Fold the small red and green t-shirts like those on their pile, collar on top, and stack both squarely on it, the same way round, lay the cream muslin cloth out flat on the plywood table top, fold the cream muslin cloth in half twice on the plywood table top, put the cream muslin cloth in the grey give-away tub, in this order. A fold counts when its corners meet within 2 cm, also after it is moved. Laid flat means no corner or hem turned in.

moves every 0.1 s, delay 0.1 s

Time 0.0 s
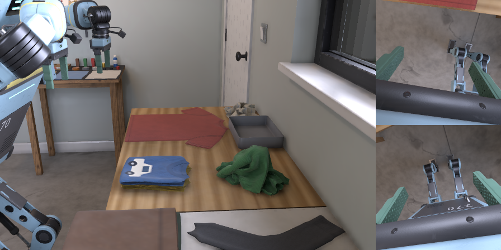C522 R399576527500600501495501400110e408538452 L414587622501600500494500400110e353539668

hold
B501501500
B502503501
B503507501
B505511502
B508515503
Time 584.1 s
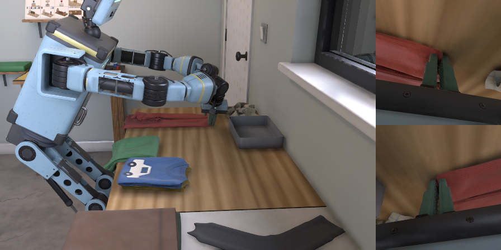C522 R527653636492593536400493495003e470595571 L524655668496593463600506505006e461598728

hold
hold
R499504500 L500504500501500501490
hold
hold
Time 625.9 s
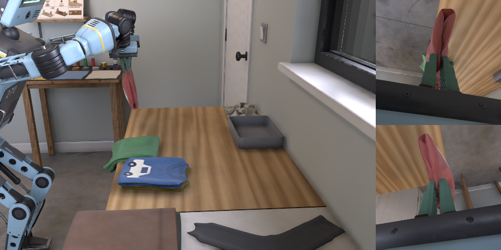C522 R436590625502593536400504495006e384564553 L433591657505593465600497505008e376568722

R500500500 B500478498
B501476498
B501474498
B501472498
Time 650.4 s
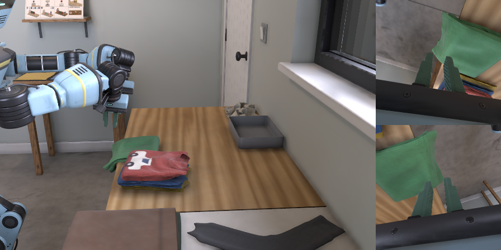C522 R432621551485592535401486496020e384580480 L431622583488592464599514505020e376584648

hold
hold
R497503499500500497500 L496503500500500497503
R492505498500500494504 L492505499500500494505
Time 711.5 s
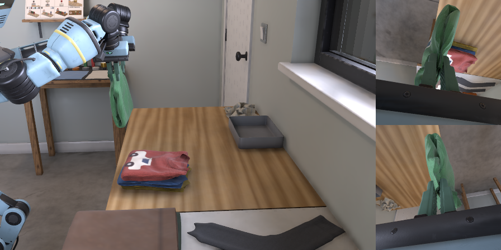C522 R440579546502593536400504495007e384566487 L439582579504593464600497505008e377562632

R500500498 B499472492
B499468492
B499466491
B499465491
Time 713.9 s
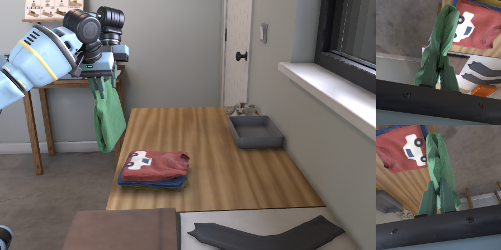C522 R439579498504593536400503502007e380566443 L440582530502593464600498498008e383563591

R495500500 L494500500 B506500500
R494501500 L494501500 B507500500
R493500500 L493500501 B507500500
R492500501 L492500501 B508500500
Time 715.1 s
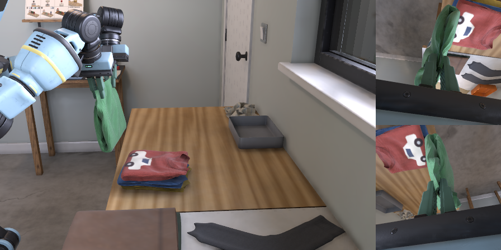C522 R439579498504593536400504502007e391571434 L440581530502593464600497498008e394566601

R486500500 L486500501 B514499500
R486500500 L486501501501500501500 B514499500
R485500501 L484500501 B515500500
R484500501 L484499501 B516500500
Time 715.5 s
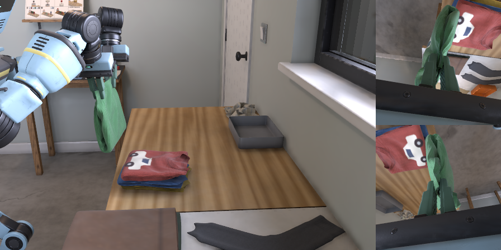C522 R439579498504593536400504502007e396573430 L440582530501593464600498498008e400567605

R485500501 L485500501 B516500500
R484500501 L484501501 B516499499
R483500500 L483500501 B516499499
R483500500 L483500501500500500500 B517500500
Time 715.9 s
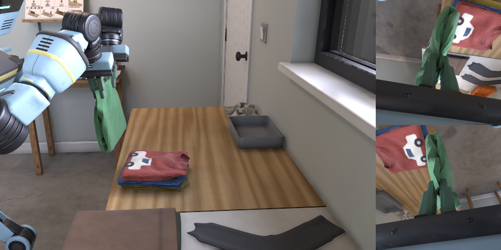C522 R439579498504593536400504503007e402574427 L440582530501593464600498498008e406568608

R483500501 L483500501 B517500500
R483500502 L484500502 B517499500
R483500500 L483500501 B517499500
R483500499 L482500500 B518500500
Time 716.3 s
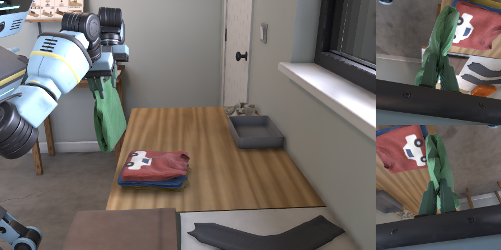C522 R438579498504593536400504502007e409575424 L440581530502593464600497498008e412569611

R483500501 L482500501 B518500500
R483500502 L483500502 B518499500
R482500501 L483500501 B517499500
R482500500 L482500500 B517500500
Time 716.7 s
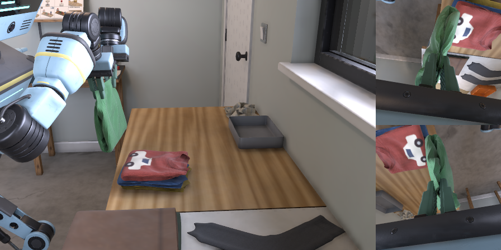C522 R439579498504593536400504502007e416576421 L440581530502593464600497498008e419569613

R482500501 L482500501 B517500500
R483500502 L483500502 B517499500
R484500501 L484500501 B517499500
R483500499 L484500500 B517500500
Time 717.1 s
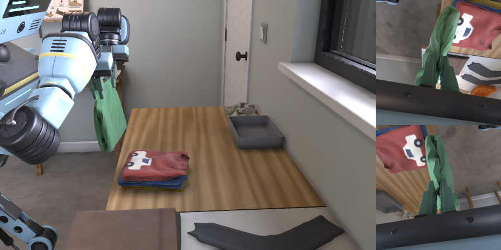C522 R439579498504593536400504502007e422576420 L440581530501593464600498498008e425569615

R483500500 L483500501501500500500 B517500500
R484500501 L484500502 B516499500
R484500501 L485500502 B516499500
R485499500 L485500500 B515500499
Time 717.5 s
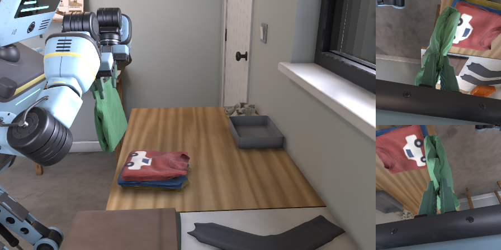C522 R439579498504593536400503502007e429576418 L440581530502593464600497498008e432569616

R486500501 L485500501 B515500499
R485500501 L485500502 B514500500
R485500500 L486500501 B514499501
R487500500 L486500500 B514499500
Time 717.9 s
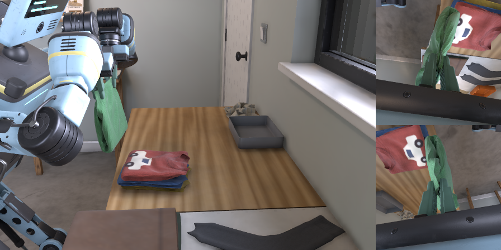C522 R438579498504593536400503503007e435575417 L440581530502593464600497498008e438568617

R488500500 L487500500 B513500500
R488500501 L488500501 B512500500
R488500502 L488500502 B511500500
R489500501 L489500501 B511499500
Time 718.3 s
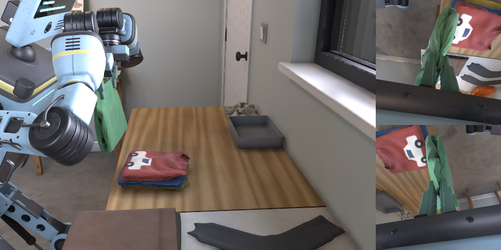C522 R439579498504593536400503502007e440574417 L440582530501593464600498498008e442568617

R490500500 L490500500 B510499500
R491500500 L491500500 B510500500
R491500500 L491500500 B509500500
R492499501 L492500501 B508500500
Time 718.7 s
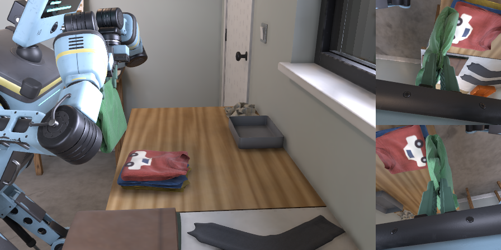C522 R439579498504593536400503502007e444574416 L440582530501593464600498498008e447567617

R493500500 L493500500 B507500500
R493500500 L493500500 B506500499
R494500500 L494500501 B506500500
R495499500 L495500501 B505500500
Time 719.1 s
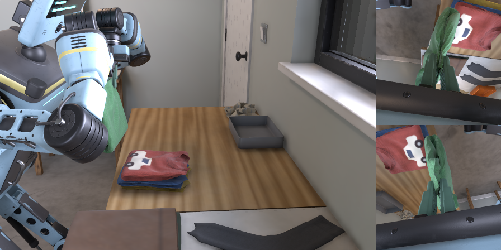C522 R439579498504593536400503503007e447573416 L440582530501593464600498497008e449566617

R496500500 L496500500 B504500500
R497500500 L497500500 B503500500
R497500500 L497499500 B502500500
hold
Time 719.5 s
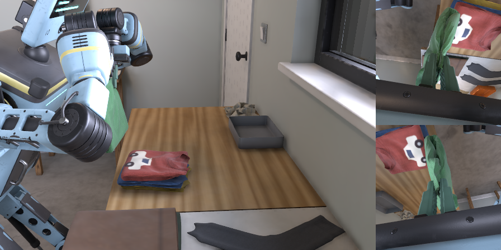C522 R439579498504593536400503502007e448573416 L440582530501593464600498498008e450566617

L499500500
hold
hold
hold
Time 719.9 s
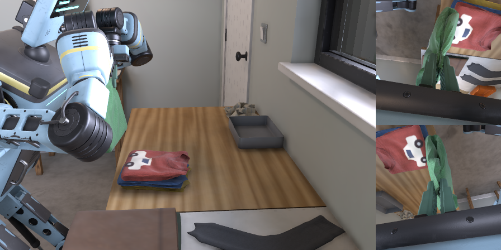C522 R439579498504593536400503502007e448573416 L440581530501593464600498498008e451566617

hold
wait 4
R501502500500500501500e499500498 L501502500500500501500
R503505500500500502500e497499495 L502505500500500503500
R504506499500500503500e496499493 L503507499500500504500
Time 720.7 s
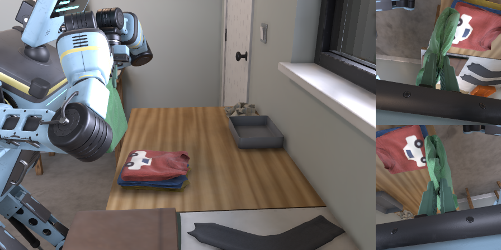C522 R439580498502593536400502502007e448573415 L440583530500593464600499498008e451567617

R505507499500500504500e496500493 L503508499500500503500
R505507499500500504500 L503509499500500503500
R505507499500500504500 L504509499500500504500
R506509499500500504500 L504510499500500505500
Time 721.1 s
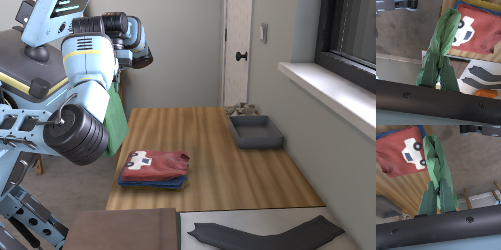C522 R441583497497593536400496502007e447574413 L442586530495593464600504498008e451571617

R506509499500500504500 L504509499500500505500
R505508499500500505500 L504509499500500504500
R505508499500500505500 L504509499500500504500
R505507499500500504500 L503509499500500504500
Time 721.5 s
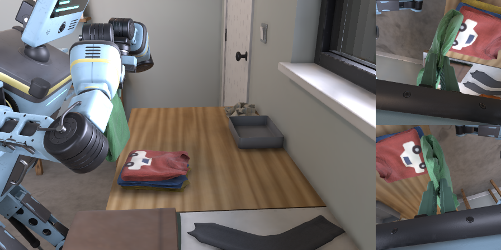C522 R443586497492593536401490502007e447578413 L443590529490593464599510498008e452575617

R505507499500500503500 L503508499500500504500
R504506499500500503500 L503507499500500503500
R504505500500500503500 L503506500500500503500
R502503500
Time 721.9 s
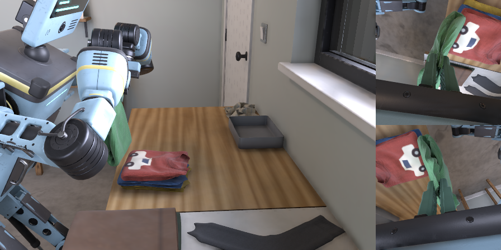C522 R445589496487592536401485502007e446581412 L445593529485592464599515498008e452578617

hold
hold
hold
hold
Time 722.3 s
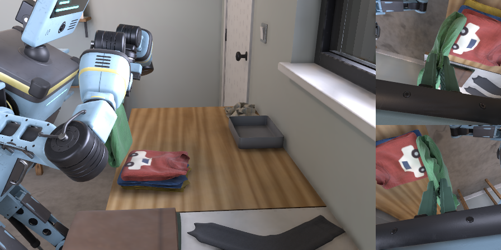C522 R446589496486592536401484502007e446581412 L445594529485592464599516498008e452578617

hold
hold
hold
hold
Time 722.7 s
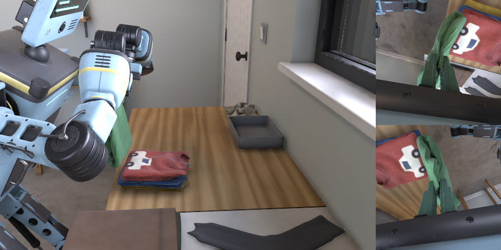C522 R446589496486592536401484502007e446581412 L445594529485592464599516498008e452578617

hold
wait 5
R503500500 L501501500500500501500
R506501500500500501500 L502501499
R507502500 L503502500500500502500
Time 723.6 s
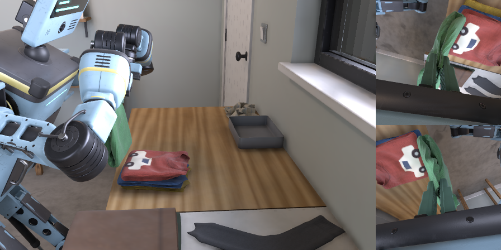C522 R447589496486592536401484502007e447581412 L445594529484592464599516498008e452578617

R508503500500500502500 L503502500
R508503500 L503503500500500502500
R507503500500500501500 L503504500
R505504500500500501500 L503504500500500502500
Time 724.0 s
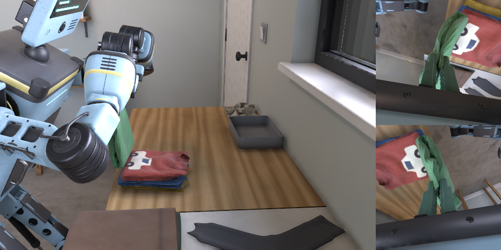C522 R450591496484592536402482502007e447582413 L447595529482592464598518498008e452579617

R504505500500500502500 L503504500500500502500
R503506500500500503500 L502506500500500503500
R502507500500500503500 L502508500500500504500
R502506500500500503500 L502507500500500504500
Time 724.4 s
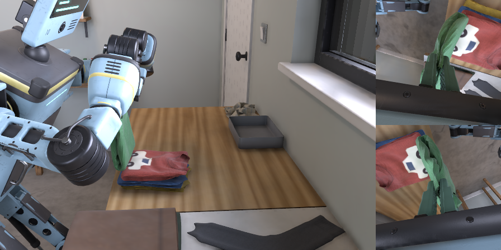C522 R451593496481591536402479502007e447585413 L448598529479591464598521498008e452582617

R503505500500501504500 L503505500500500503500
R506503500500500504500 L507503500500500504500
R509501500500500504500 L511501499500500505500
R512500500500500505500e501494501 L515500499500500505500
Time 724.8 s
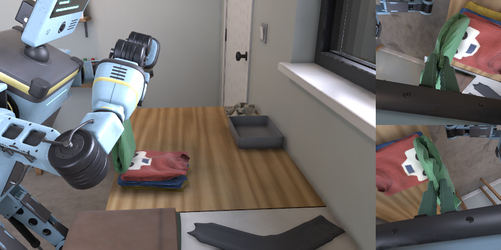C522 R453595496476590536404474502007e447586414 L450600529474590464596527498008e452584617

R515500500500500505500e501489501 L518500500500500505500
R518499500500500505500e502492503 L521499500500500505500
R519500500500500505500e503496505 L522499500500500505500
R519501500500500505500e502495504 L521501499500500506500
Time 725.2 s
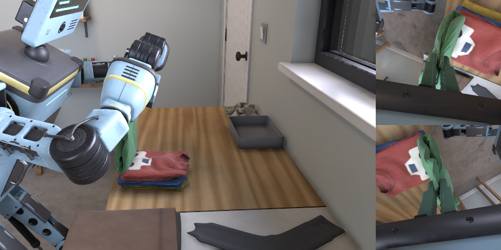C522 R460595496469588536406466502007e448583415 L458600529468588465594533498008e454584613

R519503500500500506500e503493506 L520502499501500506500
R520505500500500506500e504495508 L520505499500500506500
R521510499500500506500e504503509 L521508500500500507500
R520511500500500506500e504500509 L520509500500500507500
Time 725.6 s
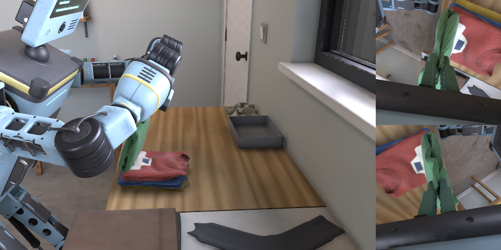C522 R469597496462585537409458502007e450581419 L467601529460585465591542498008e455586609

R519513500500500506500e504496509 L519511499500500506500e503498492
R519513500500501506500e504499510 L517512499500500506500e503494493
R518512500500501505500 L516510499500500505500e503497491
R516514500500500504500 L515512499500500504500e503502490
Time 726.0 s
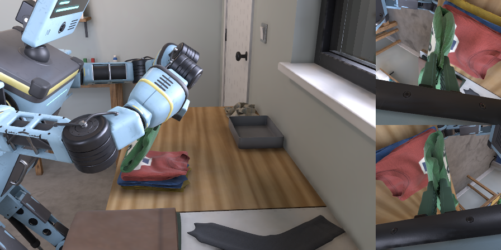C522 R477602496454581537413450503007e452581423 L475606528452581465587550498008e457585605

R514515500500500504500 L514514499500500504500
R512515500500500504500e503502509 L512514500500500504500
R511514500500500503500e503497508 L510513500500500504500
R510513500500500503500e503500509 L509511499500500504500
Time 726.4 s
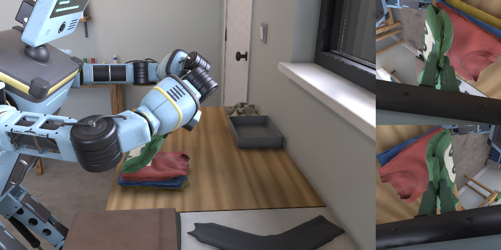C522 R483609496449578537417445502007e453582428 L481612528448578465584555498008e458587601

R508512500500500503500e503503508 L508511499500500503500e501500493
R507513500500500502500 L506511500500500503500e501498496
R506511500500500502500 L505510500500499503500e501498496
R505511500500500502500 L505509500
